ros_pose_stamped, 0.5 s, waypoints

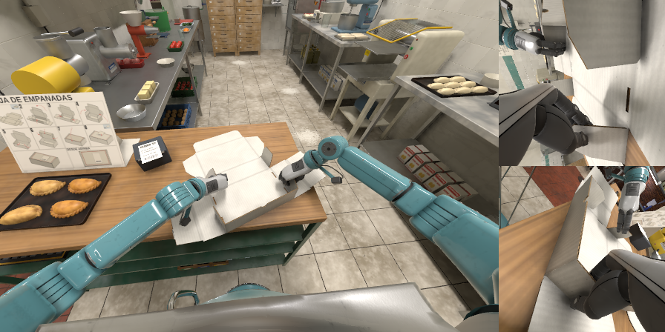R 475 -195 22, 17 -8 -98, 1 100 -8, 0, tips 13 38 124, 17 50 123, 1 51 125. L 495 89 53, 74 18 -64, -20 98 4, 0, tips 5 -40 122, 22 -49 125, 4 -53 125. Base. Camera 120 -7 559, 65 -6 -76, -9 -100 0
right_pose: {position: {x: 0.4746, y: -0.1952, z: 0.0217}, orientation: {x: 0.001, y: 0.995, z: -0.041, w: 0.088}}
right_gripper: {position: 0.0000}
right_thumb: {thumb_x: 0.0134, thumb_y: 0.0385, thumb_z: 0.1238}
right_index: {index_x: 0.0172, index_y: 0.0501, index_z: 0.1235}
right_middle: {middle_x: 0.0013, middle_y: 0.0511, middle_z: 0.1254}
left_pose: {position: {x: 0.4951, y: 0.0885, z: 0.0526}, orientation: {x: -0.084, y: 0.902, z: 0.063, w: 0.418}}
left_gripper: {position: 0.0000}
left_thumb: {thumb_x: 0.0045, thumb_y: -0.0399, thumb_z: 0.1223}
left_index: {index_x: 0.0218, index_y: -0.0485, index_z: 0.1251}
left_middle: {middle_x: 0.0044, middle_y: -0.0528, middle_z: 0.1247}
base: {forward: 0.0000, left: 0.0000, turn_left: 0.000}

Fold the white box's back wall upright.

right_pose: {position: {x: 0.4751, y: -0.1962, z: 0.0189}, orientation: {x: 0.003, y: 0.995, z: -0.043, w: 0.088}}
right_thumb: {thumb_x: 0.0177, thumb_y: 0.0684, thumb_z: 0.1097}
right_index: {index_x: 0.0195, index_y: 0.0368, index_z: 0.1174}
right_middle: {middle_x: 0.0049, middle_y: 0.0391, middle_z: 0.1188}
left_pose: {position: {x: 0.4787, y: 0.0851, z: 0.0281}, orientation: {x: -0.078, y: 0.895, z: 0.068, w: 0.433}}
left_thumb: {thumb_x: 0.0192, thumb_y: -0.0691, thumb_z: 0.1096}
left_index: {index_x: 0.0187, index_y: -0.0296, index_z: 0.1154}
left_middle: {middle_x: 0.0044, middle_y: -0.0427, middle_z: 0.1187}
base: {forward: 0.0000, left: 0.0007, turn_left: 0.000}
